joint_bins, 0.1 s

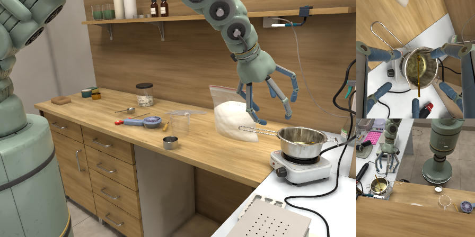R joints 37 17 4 17 19 11 27, 614 -407 229, 55 -16 -82, 1 -98 20, 93, tips 0 -53 191, 51 -16 191, 31 43 191, -31 43 191, -51 -16 191. Torso joints 133. Camera -132 -691 485, 71 62 -34, 64 -76 -5

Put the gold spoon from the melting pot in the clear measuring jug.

128 128 128 128 128 128 128 130 128 128 128 128 128 128 128 128 128 128 128 128 128 128 128 128
